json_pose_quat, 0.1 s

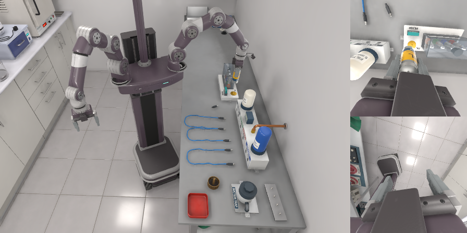R 318 -436 280, 0 0 -100, 0 -100 0, 94. L 160 602 236, 0 -1 -100, -85 52 0, 43. Base. Camera 1282 -315 1197, -66 26 -71, 38 93 -1
{"right": {"position": [0.318, -0.436, 0.280], "rotation": [0.001, -1.000, 0.000, 0.001], "gripper": 0.094}, "left": {"position": [0.160, 0.602, 0.236], "rotation": [0.004, 0.490, -0.871, 0.004], "gripper": 0.043}, "base": [0.000, 0.000, 0.000]}

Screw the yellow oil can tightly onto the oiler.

{"right": {"rotation": [0.000, -1.000, 0.000, 0.001]}, "left": {"position": [0.149, 0.622, 0.191], "rotation": [0.001, 0.511, -0.860, 0.001], "gripper": 0.033}}
